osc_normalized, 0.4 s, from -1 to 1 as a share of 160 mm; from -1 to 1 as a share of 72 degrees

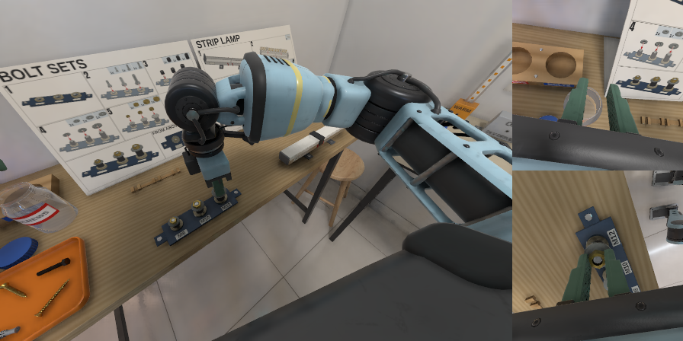R 481 -24 859, -1 0 -100, -99 -11 1, 18. L 559 338 975, 74 12 -66, 17 -99 0, 25. Base. Head -20 48. Camera 225 -27 1183, 63 -23 -74, -34 -94 0

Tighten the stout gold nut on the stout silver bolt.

[0.001, 0.006, -0.001, -0.001, 0.000, -0.020, 0.39, 0.000, 0.000, 0.000, 0.000, 0.000, 0.000, 0.54, 0.000, 0.000, 0.000, 0.000, 0.000]
